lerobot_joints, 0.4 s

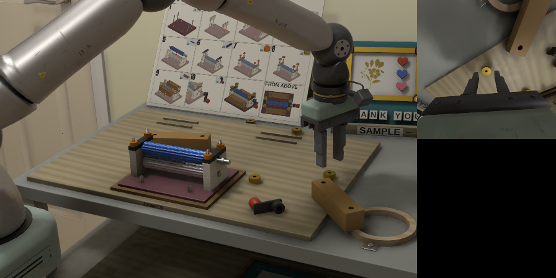R joints 44 51 4 70 -4 59 -105, 521 -435 58, 0 0 -100, -90 43 0, 36. Torso joints 470. Camera -659 -831 611, 81 45 -38, 47 -88 -5
{"j1.pos": 44.3, "j2.pos": 50.8, "j3.pos": 4.0, "j4.pos": 69.9, "j5.pos": -3.7, "j6.pos": 59.2, "j7.pos": -104.5, "grip.pos": 32, "t1.pos": 470.3}

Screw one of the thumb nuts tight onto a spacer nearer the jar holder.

{"j1.pos": 43.3, "j2.pos": 52.9, "j3.pos": 2.3, "j4.pos": 70.3, "j5.pos": -2.2, "j6.pos": 56.6, "j7.pos": -97.5, "grip.pos": 32, "t1.pos": 470.3}
